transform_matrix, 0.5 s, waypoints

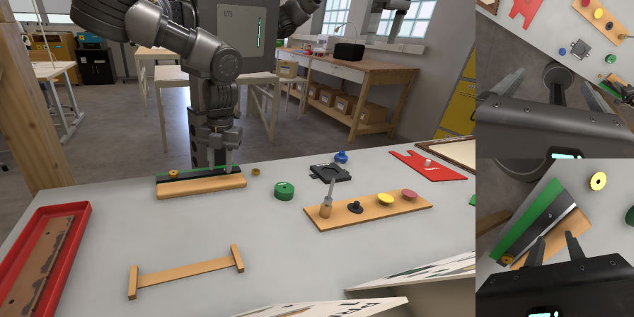R 423 -278 56, 0 -1 -100, 77 64 0, 40. L 546 185 384, 0 0 -100, 0 -100 0, 110. Camera 930 -590 414, -70 52 -49, 58 81 3
right matrix: -0.643 0.766 -0.001 0.423 0.766 0.643 -0.005 -0.278 -0.003 -0.004 -1.000 0.056; gripper: 0.040
left matrix: 1.000 0.001 -0.001 0.546 0.001 -1.000 0.001 0.185 -0.001 -0.001 -1.000 0.384; gripper: 0.110

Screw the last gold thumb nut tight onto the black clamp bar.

right matrix: -0.960 -0.280 -0.001 0.445 -0.280 0.960 -0.005 -0.188 0.003 -0.005 -1.000 0.056
left matrix: 1.000 0.002 -0.001 0.546 0.002 -1.000 0.000 0.185 -0.001 0.000 -1.000 0.385
